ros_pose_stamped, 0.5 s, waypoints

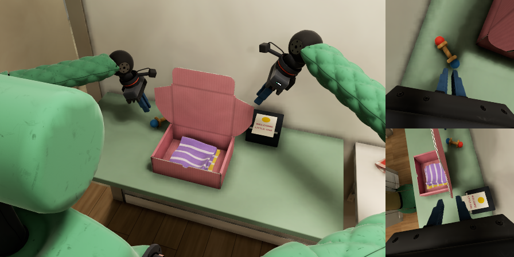R 795 -237 1064, 3 47 -88, 100 -6 0, 30. L 869 177 887, 13 -31 -94, -99 -10 -11, 10. Base. Camera -92 -261 1689, 73 19 -66, 26 -97 0
right_pose: {position: {x: 0.7949, y: -0.2371, z: 1.0641}, orientation: {x: -0.708, y: -0.664, z: -0.175, w: 0.165}}
right_gripper: {position: 0.0297}
left_pose: {position: {x: 0.8686, y: 0.1769, z: 0.8869}, orientation: {x: 0.725, y: -0.667, z: 0.158, w: 0.070}}
left_gripper: {position: 0.0101}
base: {forward: 0.0000, left: 0.0000, turn_left: 0.000}

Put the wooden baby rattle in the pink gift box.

right_pose: {position: {x: 0.7969, y: -0.2385, z: 1.0616}, orientation: {x: -0.708, y: -0.664, z: -0.175, w: 0.165}}
left_pose: {position: {x: 0.9093, y: 0.1443, z: 0.8759}, orientation: {x: 0.902, y: -0.425, z: 0.029, w: 0.067}}
left_gripper: {position: 0.0290}
base: {forward: 0.0000, left: 0.0000, turn_left: 0.001}
